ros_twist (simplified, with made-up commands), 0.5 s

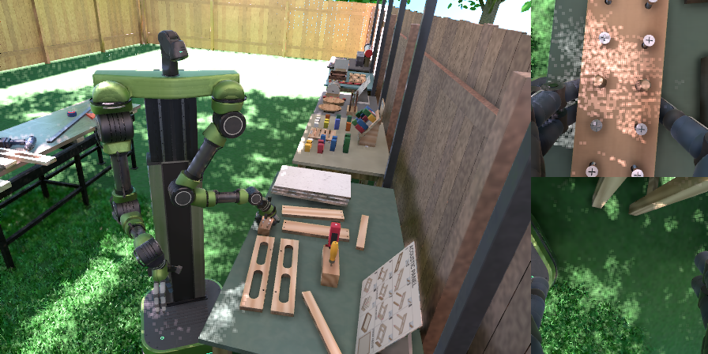R 424 -93 805, 33 9 -94, 92 -27 29, 126, tips 0 -75 146, 12 74 147, -12 74 147. L 16 446 804, -40 18 -90, 49 87 -5, 53, tips 0 35 145, 12 -36 147, -12 -36 147. Base. Camera 1468 -78 1867, -84 29 -46, 30 95 6

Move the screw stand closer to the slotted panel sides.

right_twist: {linear: {x: 0.000, y: 0.000, z: 0.000}, angular: {x: 0.00, y: 0.00, z: 0.00}}
right_gripper: {position: 0.126}
right_thumb: {thumb_x: 0.000, thumb_y: 0.000, thumb_z: 0.000}
right_index: {index_x: 0.000, index_y: 0.000, index_z: 0.000}
right_middle: {middle_x: 0.000, middle_y: 0.000, middle_z: 0.000}
left_twist: {linear: {x: -0.001, y: 0.000, z: -0.002}, angular: {x: 0.00, y: 0.00, z: 0.00}}
left_gripper: {position: 0.059}
left_thumb: {thumb_x: 0.000, thumb_y: 0.068, thumb_z: 0.020}
left_index: {index_x: 0.000, index_y: -0.065, index_z: 0.016}
left_middle: {middle_x: 0.000, middle_y: -0.065, middle_z: 0.016}
cmd_vel: {linear: {x: 0.000, y: 0.000}, angular: {z: 0.000}}
